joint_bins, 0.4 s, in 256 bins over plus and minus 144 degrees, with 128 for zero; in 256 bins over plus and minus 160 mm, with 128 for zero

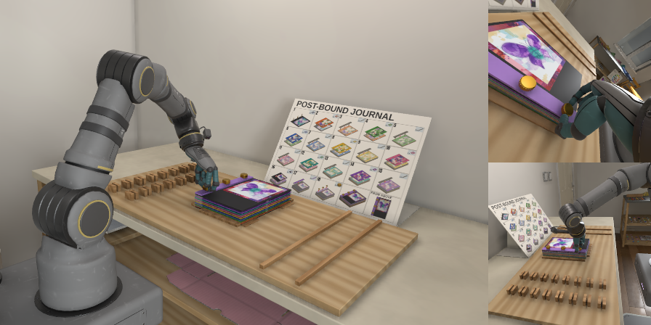R joints -9 25 18 93 -35 89 137, 447 63 887, 0 1 -100, -20 -98 -1, 13, tips 15 21 91, 14 55 92, 6 38 53. Torso joints 440. Base. Camera -265 -634 1254, 75 60 -28, 64 -77 5

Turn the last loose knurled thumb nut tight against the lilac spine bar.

133 114 129 146 121 101 100 45 127 128 128 128 130 128 128 128 132 128 128 128 128
